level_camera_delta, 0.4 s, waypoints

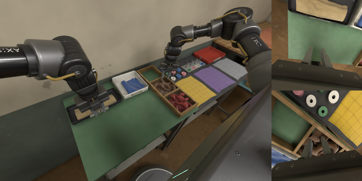R 232 552 643, 0 100 0, 99 0 -11, 28. L -135 453 288, 9 99 6, 83 -11 54, 27. Base. Camera 615, 3 74 67, 100 -5 0

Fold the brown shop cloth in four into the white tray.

R492500500499446501500 L500500500
